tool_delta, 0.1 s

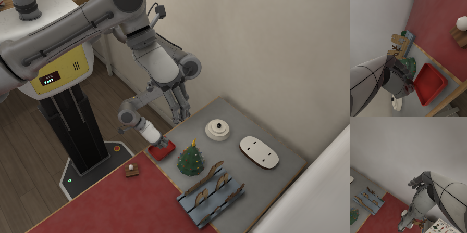R -9 461 419, 0 100 0, 67 0 -74, 104, tips 9 -10 133, 25 112 135, 7 113 135, -11 113 131. L -46 1027 659, 42 84 34, -63 0 78, 12, tips 16 -38 133, 25 -66 135, 6 -67 135, -11 -61 132. Base. Camera 1111, 2 78 62, 100 -2 0

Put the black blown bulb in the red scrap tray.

R500500500 L504499507500500500488t500476490i497517493m500508497r500500500 B500500500
